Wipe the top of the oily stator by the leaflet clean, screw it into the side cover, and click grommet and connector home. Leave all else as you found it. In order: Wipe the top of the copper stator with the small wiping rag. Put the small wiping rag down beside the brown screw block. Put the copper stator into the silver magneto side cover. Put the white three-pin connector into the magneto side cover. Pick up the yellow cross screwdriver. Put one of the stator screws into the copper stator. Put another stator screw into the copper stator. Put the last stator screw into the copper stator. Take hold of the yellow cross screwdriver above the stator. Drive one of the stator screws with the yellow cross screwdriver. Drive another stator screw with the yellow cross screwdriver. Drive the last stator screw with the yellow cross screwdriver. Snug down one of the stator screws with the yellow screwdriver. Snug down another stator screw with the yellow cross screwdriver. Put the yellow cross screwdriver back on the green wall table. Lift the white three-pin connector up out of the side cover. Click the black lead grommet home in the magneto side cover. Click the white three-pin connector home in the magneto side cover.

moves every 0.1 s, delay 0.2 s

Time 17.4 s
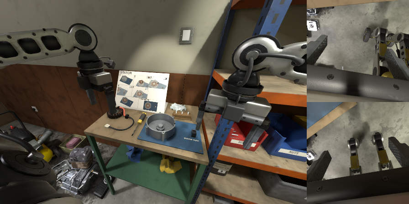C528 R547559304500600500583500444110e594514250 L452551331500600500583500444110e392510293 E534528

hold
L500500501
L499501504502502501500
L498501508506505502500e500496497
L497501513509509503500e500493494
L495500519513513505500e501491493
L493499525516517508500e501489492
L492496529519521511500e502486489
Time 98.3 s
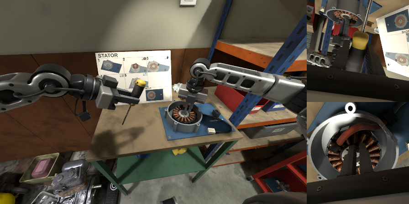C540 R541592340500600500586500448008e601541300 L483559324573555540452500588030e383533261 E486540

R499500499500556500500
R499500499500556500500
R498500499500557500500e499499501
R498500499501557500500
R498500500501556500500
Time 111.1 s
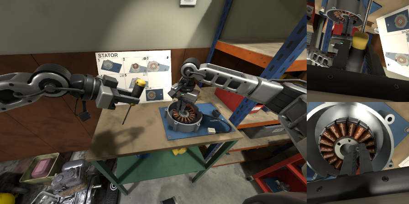C540 R532592340500600500426500568008e594546305 L483558324573555540452500588030e383533261 E486540

R500500501500557500500
R500500501500553500500
R500500501500533499500
R500500501500513500500
hold
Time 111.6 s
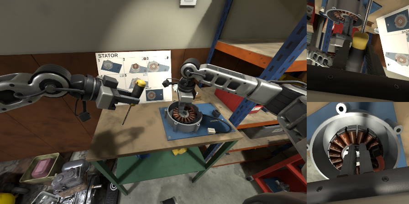C540 R532592340500600500515500599008e594547305 L483559324573555540452500588030e383533261 E486540

hold
R500500501500499500512
hold
R500500500
hold
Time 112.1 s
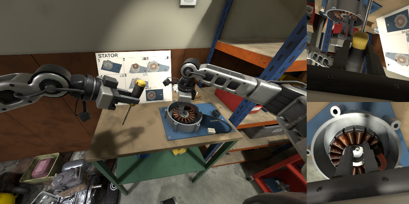C540 R532592341500600500520501598020e594547305 L483559324573555540452500588030e383533261 E486540

R501498500501500500504
R501486503500499500500
R502474507500494500500
R502475511501476500500
R502484512501457500500
R503495512500447500500
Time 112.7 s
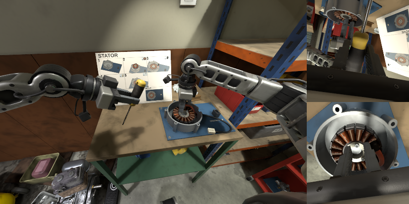C540 R532587341500600499517501599024e593545305 L483559324573555540452500588030e383533261 E486540

R504498514500445500500
R504499516500445500500
R504499516500445500500
R504500516500445500500
R504500516500445500500
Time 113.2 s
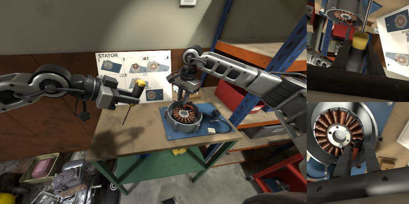C540 R534583349500600500433500574024e591542307 L483559324573555540452500588030e383533261 E486540

R505499516500444500500
R505499515500444500500
R506500514500445500500
R506500513501445500500
R507500512501445500500
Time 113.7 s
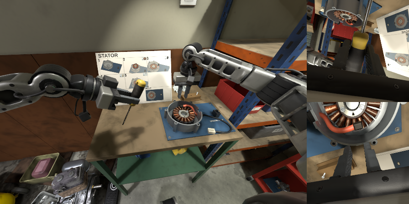C540 R537583357500600499402500483024e588541309 L483559324573555540452500588030e383533261 E486540

R508499512500445500500
R510500512500445500500
R512500512500444500500
R513501511500444500500
R513500510500445500500
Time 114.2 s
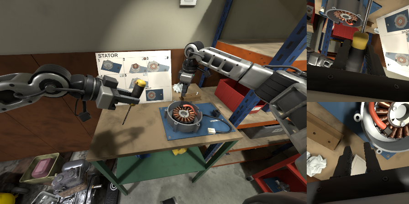C540 R541583364500600500462500408024e587539310 L483559324573555540452500588030e383533261 E486540

R514500508500445500500
R516501508500445500500
R516502508500445500500
R516502509500445500500
R517502510500445500500
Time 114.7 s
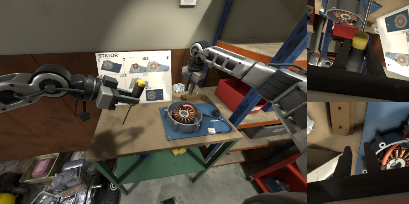C540 R548583369500600500558500418024e588538310 L483559324573555540452500588030e383533261 E486540

R519504512500449500500
R527507521500467500500
R534509529
R532509528
R524508522
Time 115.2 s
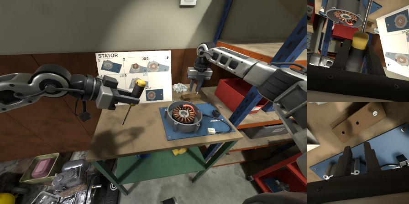C540 R559585376499600500600501492024e587537310 L483559324573555540452500588030e383533261 E486540

R513505513
hold
hold
hold
R500508499500499499500
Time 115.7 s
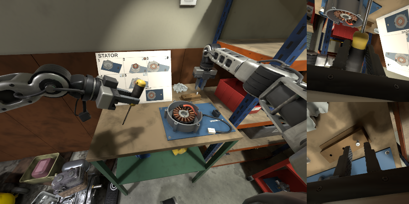C540 R570588385499600500600501494024e579537314 L483559324573555540452500588030e383533261 E486540

R500516499
R500518499
R500513500
R500507499
R500502500500500500476
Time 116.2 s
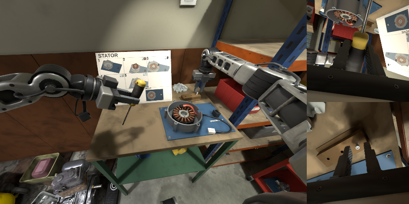C540 R569593385500600500600500495024e580539314 L483559324573555540452500588030e383533261 E486540

R500500500
hold
hold
R500498500
R500488500
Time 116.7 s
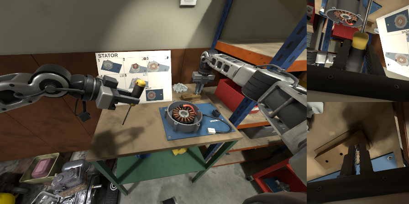C540 R569595385500600500600500495008e580540313 L483559324573555540452500588030e383533261 E486540

R499477499
R493473493
R485475486
R474479476
R464482468
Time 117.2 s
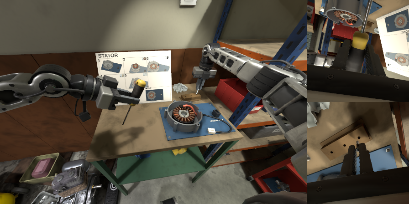C540 R567586383501600500600499495008e581537313 L483559324573555540452500588030e383533261 E486540

R456487467
R453491469500499501500
R454495468499494500500
R459497463499487500500
R473498455499474501500e512499493
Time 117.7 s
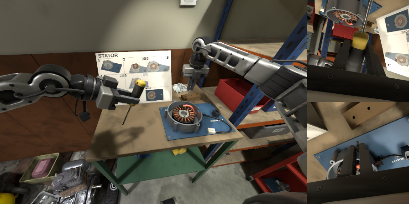C540 R547578367501600501600499496008e588536309 L483559324573555540452500588030e383533261 E486540

R488499447499462501500
R496499443499456501500
R497501445499456500500
R498510460499460500500
R499519477499467500500
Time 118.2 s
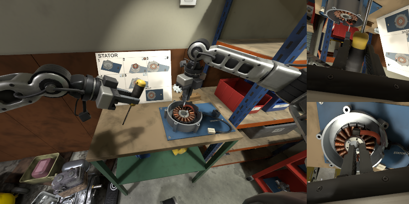C540 R536577341500600501585500552008e596536305 L483559324573555540452500588030e383533261 E486540

R499516491499480500500
hold
R500501500
R501500500500500500500
hold
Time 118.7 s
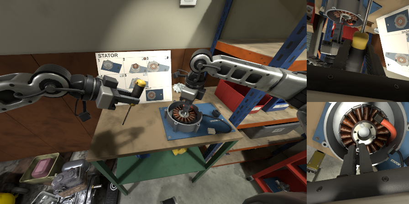C540 R536583333500600500559500581008e600538301 L483559324573555540452500588030e383533261 E486540

R500500500
R500500500
R501500500
R501502500
R501504500
R500506500
R500505500
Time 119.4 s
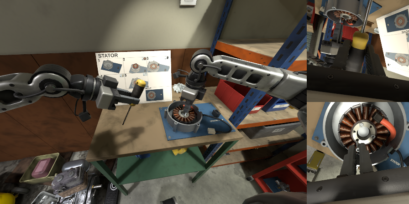C540 R536583333500600500559500581008e600538301 L483559324573555540452500588030e383533261 E486540

hold
hold
R500500500
R500497500
R500496500
hold
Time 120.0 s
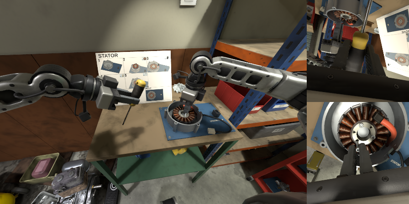C540 R536584333500600500559500581008e600539301 L483559324573555540452500588030e383533261 E486540

hold
hold
R499499501
R499500501
R499502501
R500505500
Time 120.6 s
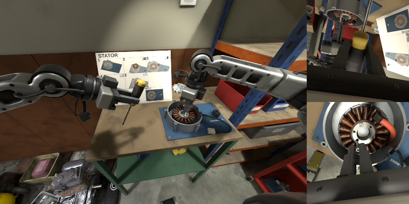C540 R536583333500600500559500581008e600538301 L483559324573555540452500588030e383533261 E486540

R500505500
R500505500
R500503500
hold
hold
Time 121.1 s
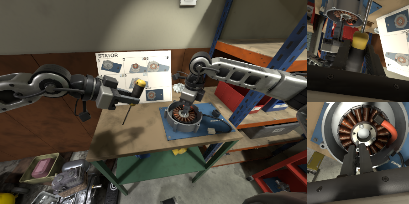C540 R536585333500600500559500581008e600539301 L483559324573555540452500588030e383533261 E486540

R500507500
R500513500
R499516500
R499514501500504500500
R500509501500523500500
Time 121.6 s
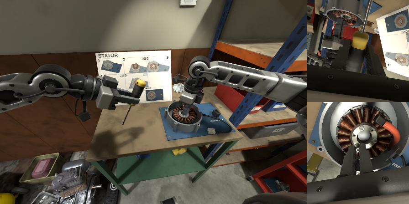C540 R536589333500600500559500581008e600540301 L483559324573555540452500588030e383533261 E486540

R500503501501544500500
R501501501500554500500e502499499
R501501501500557500500
R501501500500557500500
R501501500501557500500
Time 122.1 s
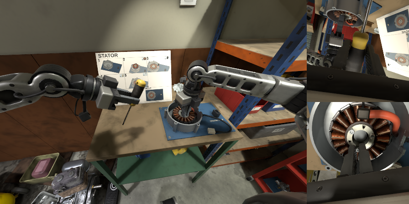C540 R536591333500600500595500531007e600541301 L483559324573555540452500588030e383533261 E486540

R501501500501557500500
R501501500500557500500
R500501499500557500500
R500501499500558500500e500499500
R500501499500557500500
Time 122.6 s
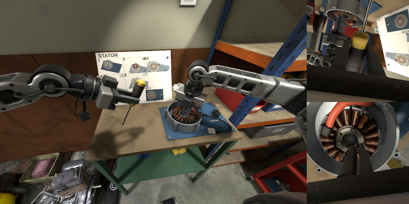C540 R536591333500600500575500434007e600542300 L483559324573555540452500588030e383533261 E486540

R499501499500557500500
R499501499500557500500
R499501499500557500500
R498501500500557500500
R498501500500557500500
